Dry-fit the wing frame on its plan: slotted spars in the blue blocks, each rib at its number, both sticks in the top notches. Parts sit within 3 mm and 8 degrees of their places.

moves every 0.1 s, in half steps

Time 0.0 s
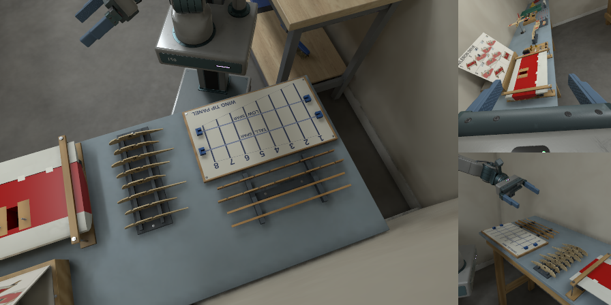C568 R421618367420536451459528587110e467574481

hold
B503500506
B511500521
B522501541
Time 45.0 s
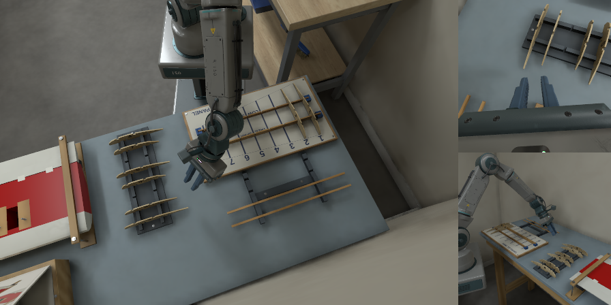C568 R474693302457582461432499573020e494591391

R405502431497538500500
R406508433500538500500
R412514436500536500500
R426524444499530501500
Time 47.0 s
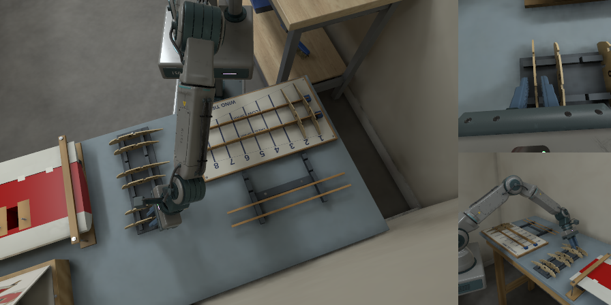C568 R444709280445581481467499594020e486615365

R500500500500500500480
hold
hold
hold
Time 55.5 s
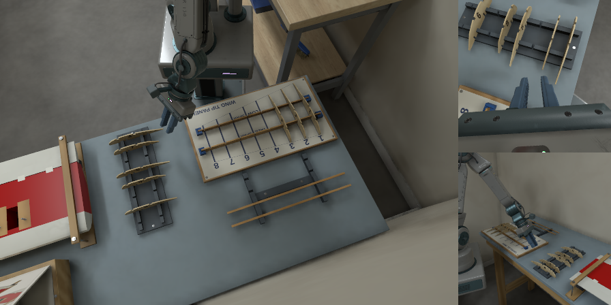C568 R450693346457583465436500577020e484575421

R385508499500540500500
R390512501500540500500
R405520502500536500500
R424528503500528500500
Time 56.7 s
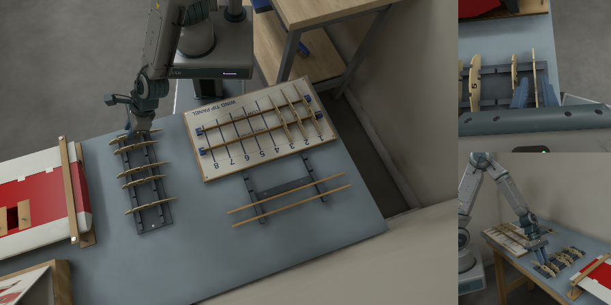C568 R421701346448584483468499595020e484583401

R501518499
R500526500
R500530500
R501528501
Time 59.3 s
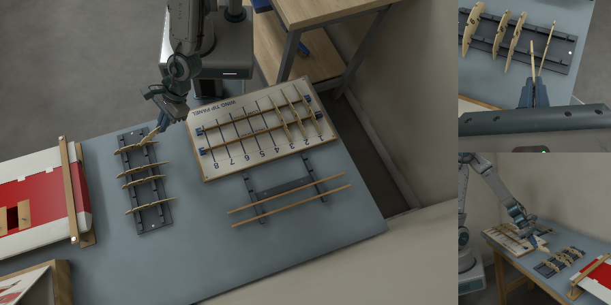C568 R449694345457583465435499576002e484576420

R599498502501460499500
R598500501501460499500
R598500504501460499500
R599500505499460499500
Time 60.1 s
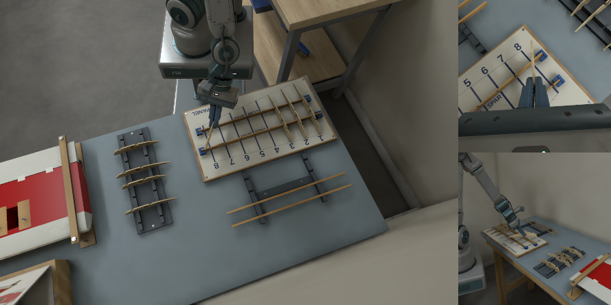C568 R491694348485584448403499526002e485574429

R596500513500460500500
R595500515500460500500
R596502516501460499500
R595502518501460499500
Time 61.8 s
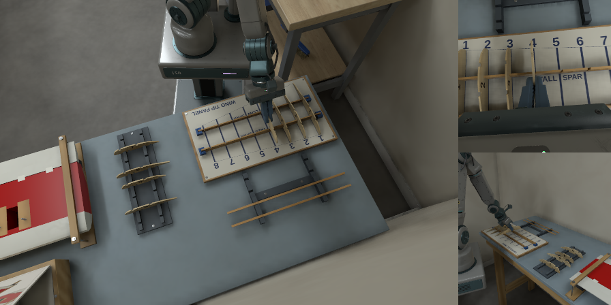C568 R532701356517584449405500468002e496577425

R499508499
R500510500
R500510500
R500510500499500499500
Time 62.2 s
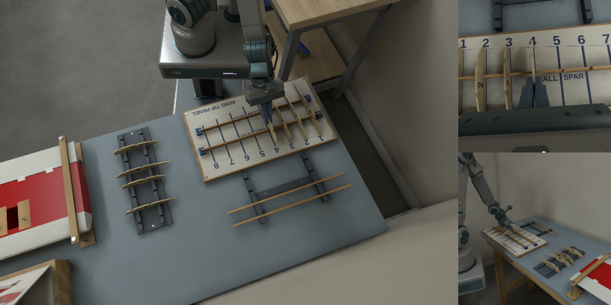C568 R532703355517584449405500468002e496578423

R500512500
R499510501
R499510501
R500510500
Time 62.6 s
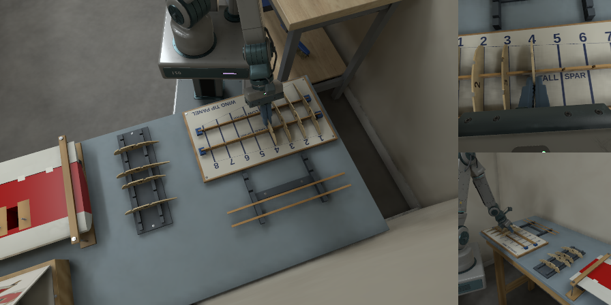C568 R532705356518584448405500468002e496578420

R500512500
R501514499
R500510500
hold
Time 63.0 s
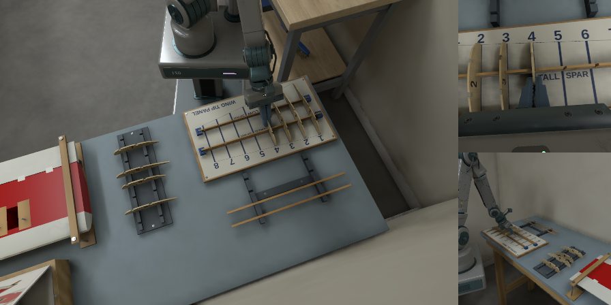C568 R532707356518584448405500468002e497579417

R501502499
hold
hold
R500500500
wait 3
R500500500500500500518
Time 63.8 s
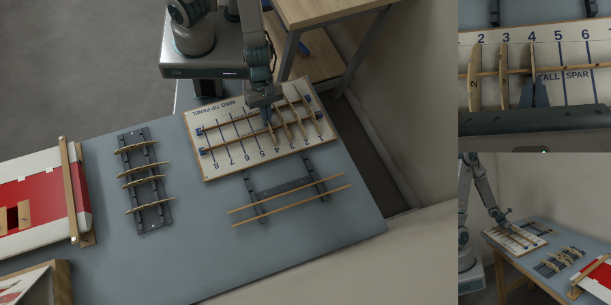C568 R532707356518584448405500468002e497579417

hold
hold
hold
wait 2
R499486499
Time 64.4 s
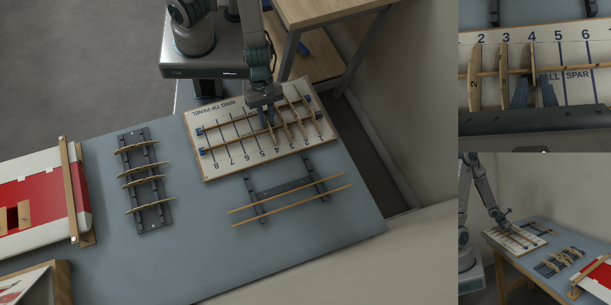C568 R532707356518584448405500468020e497579417

R497472497500502500500
R490458496500504500500
R480454494501508501500
R459458485500518500500
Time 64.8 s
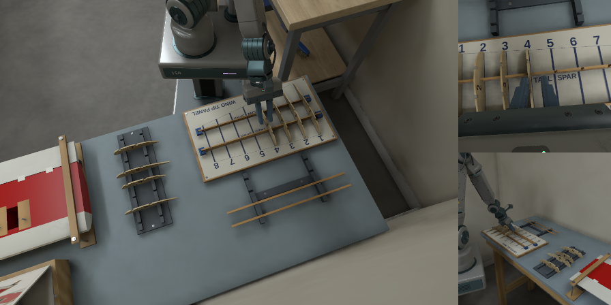C568 R529699354515584448404500472020e495576425

R438466475500528500500
R418478467500536500500e486494514
R412484464500540500500
R406490464501542501500
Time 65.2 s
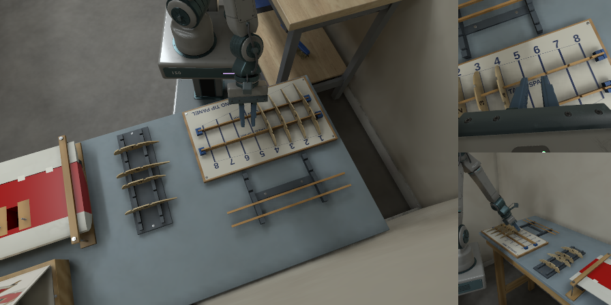C568 R513694348502584445400500497020e491575429

R405492463501542501500
R406496464500540500500
R408498465500540500500
R408498465500542500500
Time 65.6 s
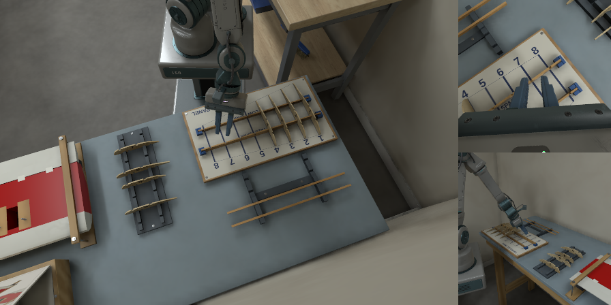C568 R494693340487584448403500525020e489575425

R406498464500542500500
R408500465499542501500
R408500465500542503500
R409500467501542501500
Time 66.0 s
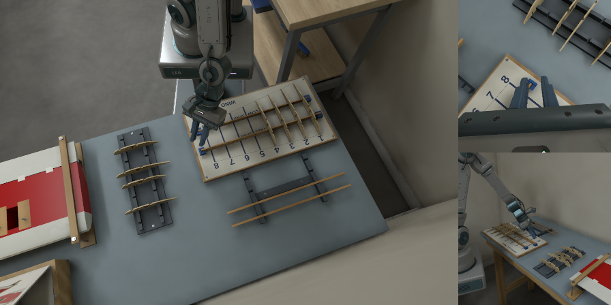C568 R475693333471584454415500553020e489577419

R408498468500540500500
R408500468500540500500
R409500467500540500500
R409502467500540500500
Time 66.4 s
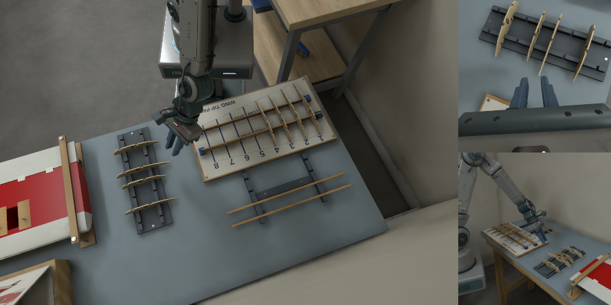C568 R456694327460584464434500575020e488580409

R408502468499540501500
R412506470499542501500e500530441
R415512470500540500500e498534436
R425522474500534500500e494536438
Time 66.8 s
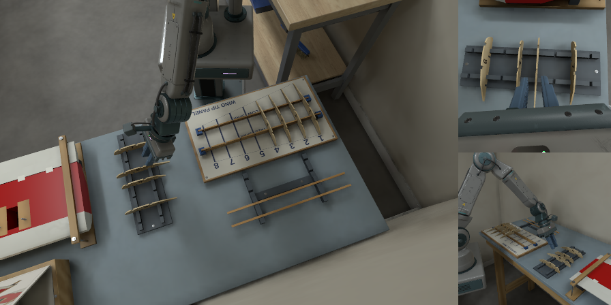C568 R438695320451584477457500590020e487585397

R436528479500528500500
R460528486499518501500
R482524493
R496514499500502500500
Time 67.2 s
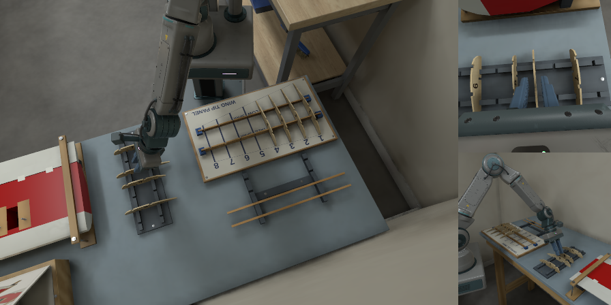C568 R431701318449584482468500595020e486591388

hold
hold
R500500500
R500502500
R500510500
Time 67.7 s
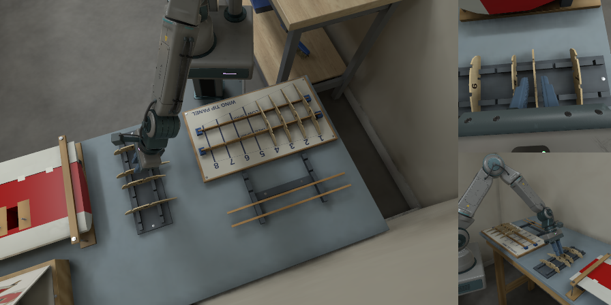C568 R431702318449584483468500595020e486591388

R500520500
R500528500
R500532500
R500528500
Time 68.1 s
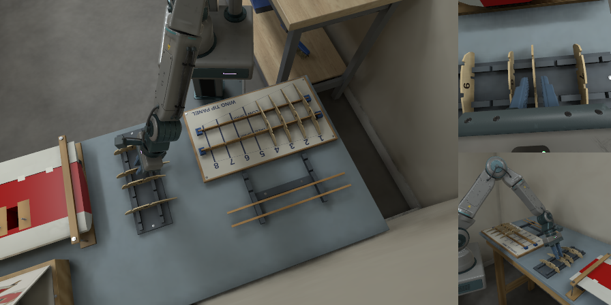C568 R431706318449584483468500595020e487594384

R500522500
hold
R500504500
hold
R500500500500500500480
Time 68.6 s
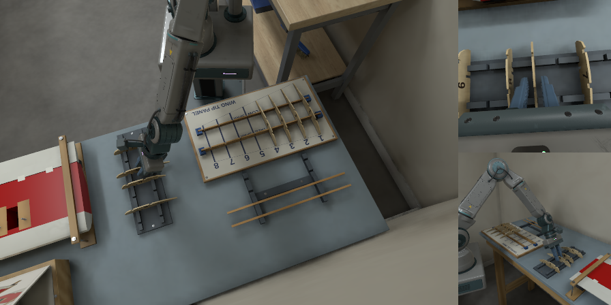C568 R431709318449584483468500595020e488596383

hold
hold
hold
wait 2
R500486500
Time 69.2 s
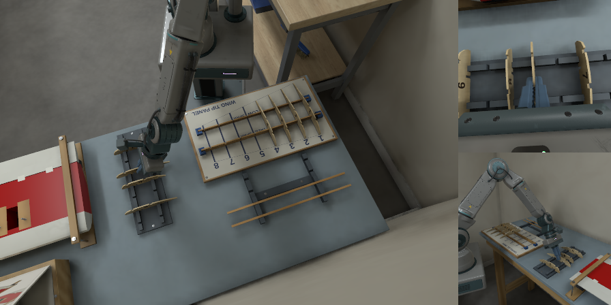C568 R431709318449584483468500595002e488596383

R500470500
R500454500
R504450501499498501500
R516454507501492501500
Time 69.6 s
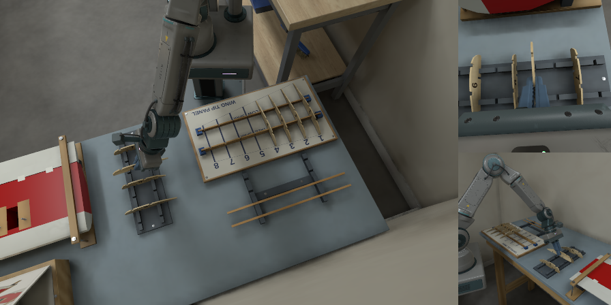C568 R431700318449584482467500594002e486591388

R531464511501484501500
R548474517500474500500
R562482522500468500500
R572486526500464500500
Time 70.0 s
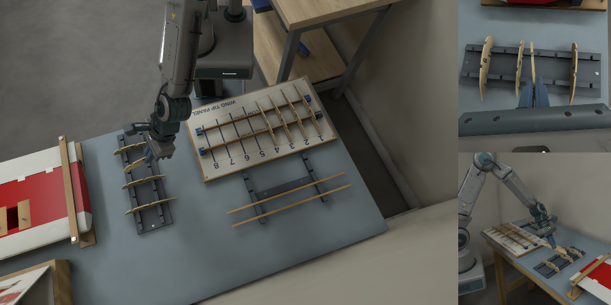C568 R442695322453584473449500586002e487585397

R575490526501462499500
R577494528501460499500
R577496528501460499500
R579498528500460500500e512482548
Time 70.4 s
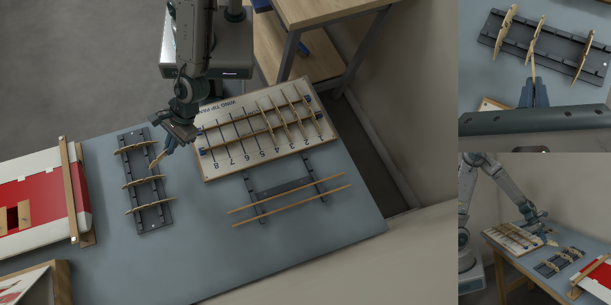C568 R456694327461584463430499571002e487580408

R578498529500460500500
R578500529500460500500
R578500529501460499500
R578502529501462499500
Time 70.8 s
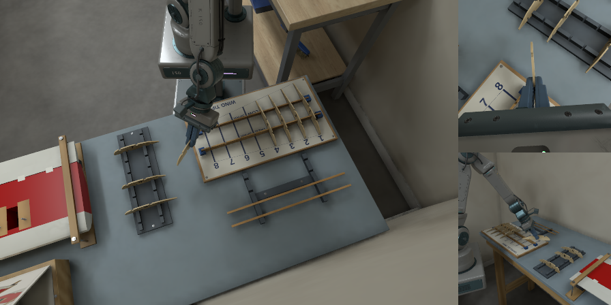C568 R472694333473584453413499549002e489577417

R579500531501460499500
R579500531500460500500
R579500531500460500500
R579502531501460499500
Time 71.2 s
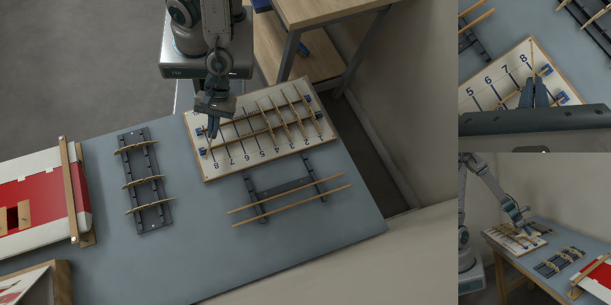C568 R488694339487584448403499522002e488575424

R579502531501460499500
R578504532501460499500e510498521
R579504531500462500500
R575508529500464500500
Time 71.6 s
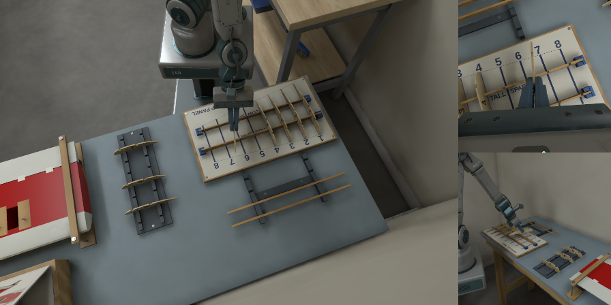C568 R507694346504585447400499491002e489574428

R568512528500466500500e501500499
R560518525499468499500
R555522521499470499500
R541522515500478497500
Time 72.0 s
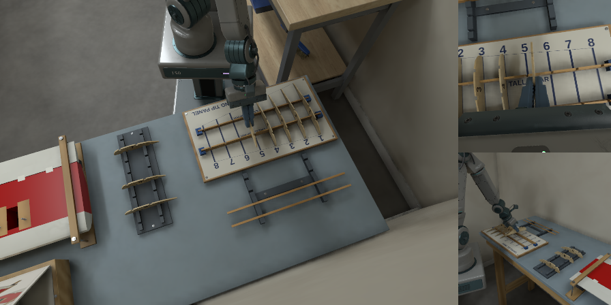C568 R517698350513585449404499473002e488575425

R524524510
R510516504500496500500
R504508501500498500500
hold
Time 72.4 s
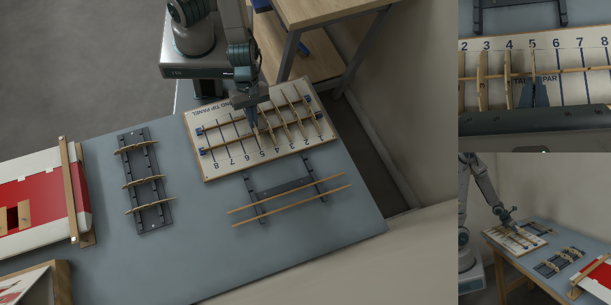C568 R520701351517585450405500468002e487576420

hold
hold
R499502501
R499504501
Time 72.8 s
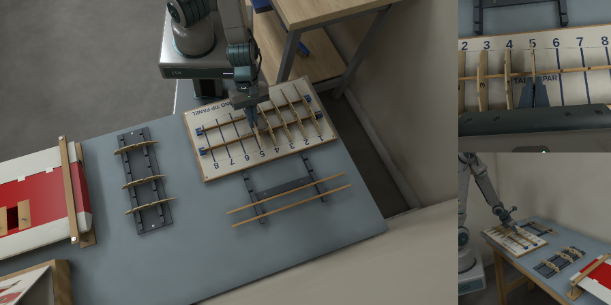C568 R520701352517585450405500468002e487576420

R497508500
R499510499
R500512500
R500512500
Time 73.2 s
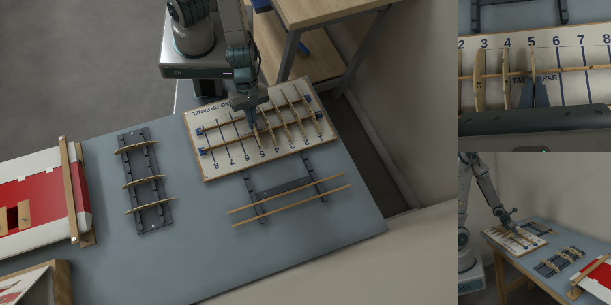C568 R520704352517585450405500468002e487577418

R500512500
R500510500
R500510500
R500510500
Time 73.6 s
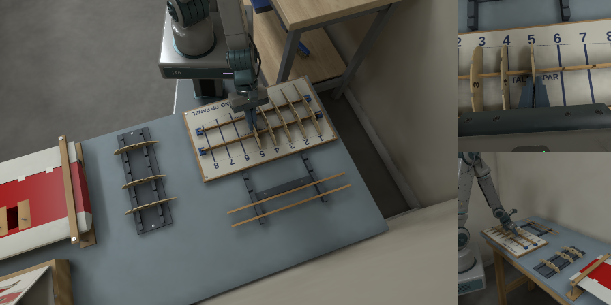C568 R520706352517585450405500468002e488577415

R500512500
R500512500
hold
R500502500
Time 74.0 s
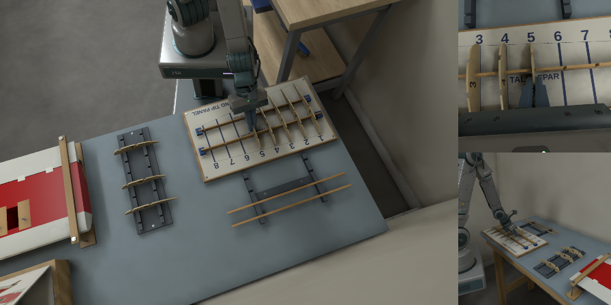C568 R520708352517585450405500468002e488578413

hold
hold
R500500500500500500518
hold
hold
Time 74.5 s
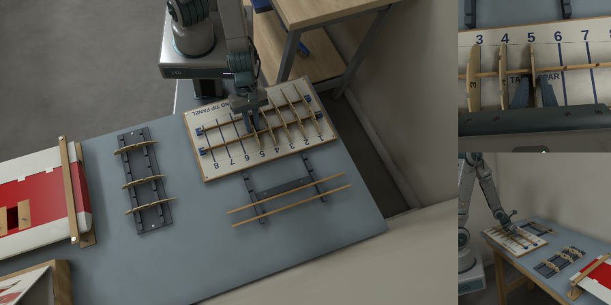C568 R520708352517585449405500468020e488578413

hold
hold
hold
hold
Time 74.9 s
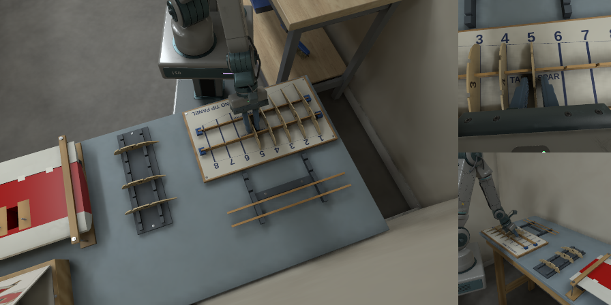C568 R520708352517585450405500468020e488578413

hold
hold
R500486500
R497470500
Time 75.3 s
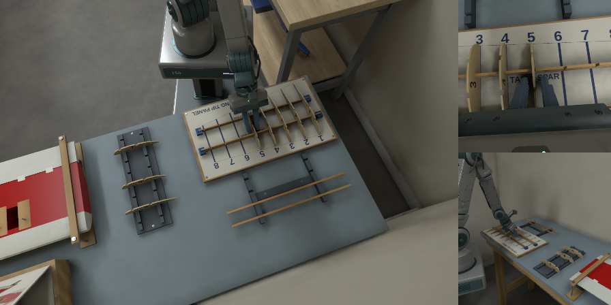C568 R520707352517585450405500468020e488578414

R491456494500504500500
R484454490500508500500
R474462478500514500500
R462472471500520500500
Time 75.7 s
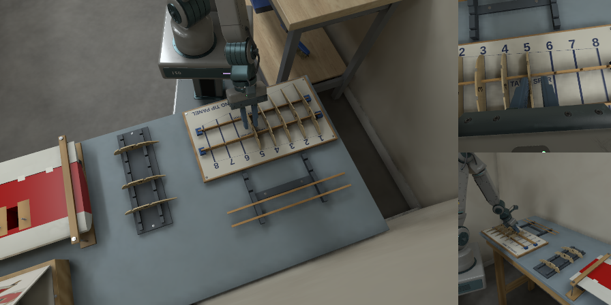C568 R517698349514585449404500473020e487575423

R456482465503524500500
R459486465500524500500
R459490465500524500500e514504497
R456492465501524501500
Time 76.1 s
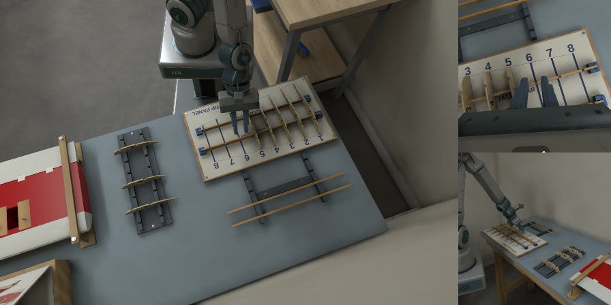C568 R509695343507585447401500488020e491575426

R445492459503530500500
R432492450501538499500
R429494444500540500500
R427496443500540500500
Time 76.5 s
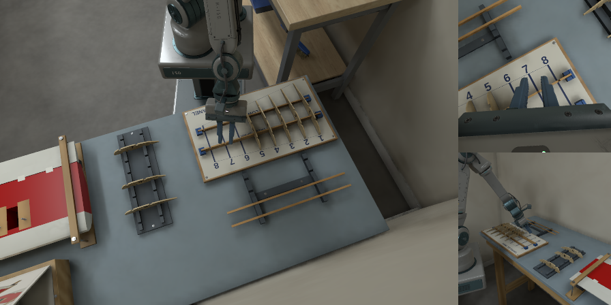C568 R497694333494585448401501513020e488576419

R427498443500540500500
R427498443500542500500
R427500443501542501500
R426500444501542501500
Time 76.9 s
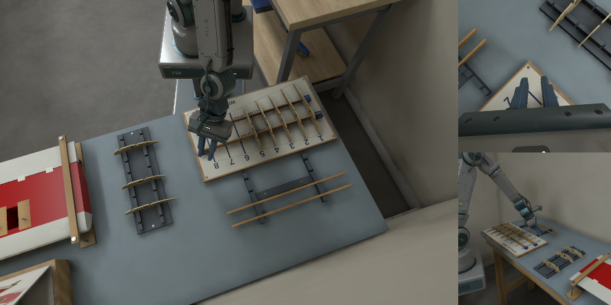C568 R482694321479585452409500541020e488579410

R426498444500540500500
R429498444500540500500
R429500444500540500500
R429500444500542500500
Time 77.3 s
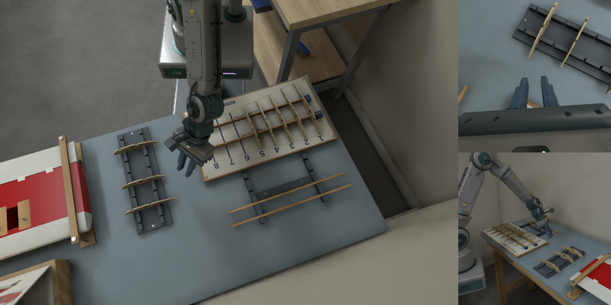C568 R467694310467586461424500565020e487584398

R427500445500542500500
R429502447500540500500
R429508447500540500500
R432512447500540500500
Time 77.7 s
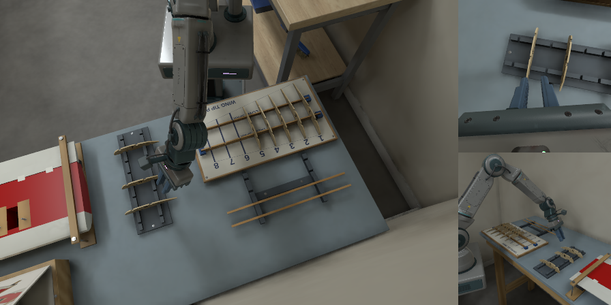C568 R452694299457586473446500584020e485592386

R437518452500536500500e497554438
R449526461499530501500e498552445
R466528472499520501500e497542458
R481528485500512500500
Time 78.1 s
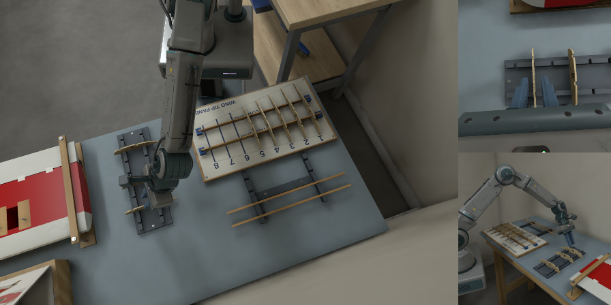C568 R441699290452586483466500594020e483603375

R491518494
hold
hold
hold
hold
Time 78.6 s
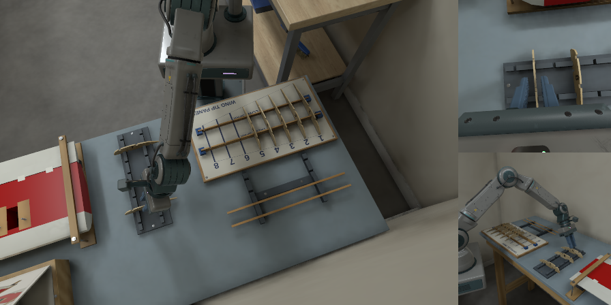C568 R440702289452586484468500595020e483604373

R500510500
R500520500
R500530500
R500530500
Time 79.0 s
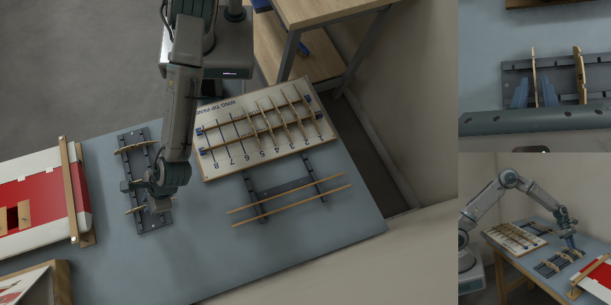C568 R440706289452586484468500595020e483606371

R500528500
R500522500
hold
hold
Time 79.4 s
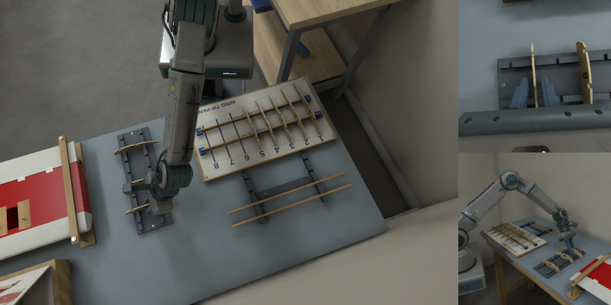C568 R440710289452586484468500595020e484608370

hold
R500500500500500500480
hold
hold
R500500500
